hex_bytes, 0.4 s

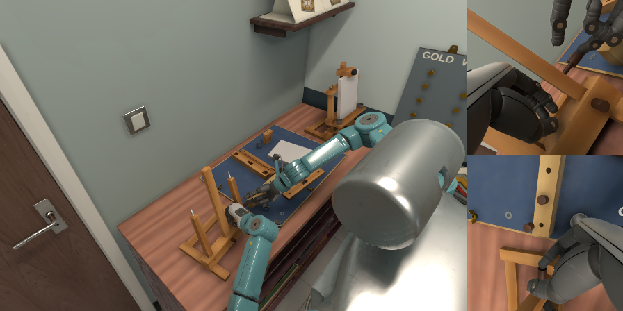R 13 794 694, -96 27 -12, 23 94 23, 10, tips 15 29 124, 15 65 125, 7 44 74. L -49 829 619, -30 92 24, 49 37 -79, 4, tips 15 -39 122, 23 -58 125, 6 -58 125. Base. Camera 1696, -4 64 77, 100 6 0

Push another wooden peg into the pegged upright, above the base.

7F57F8809800800800E50800800800800800800800800800800800800800800800A9F800800800800800800800800800800800800
